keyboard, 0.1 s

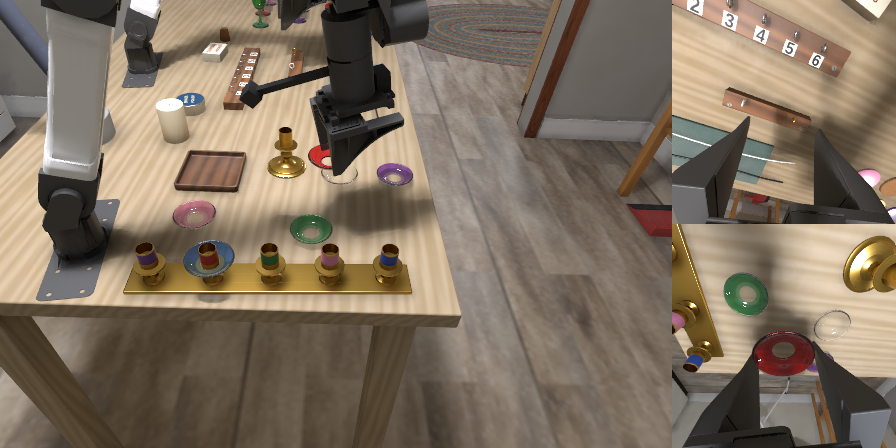R 8 364 543, 16 99 5, -29 0 96, 63. L -111 357 1095, -3 100 0, -18 -1 98, 75. Camera 471, 3 68 74, 100 -4 0

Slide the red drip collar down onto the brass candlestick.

R> a12 r1 w20 q3 x4
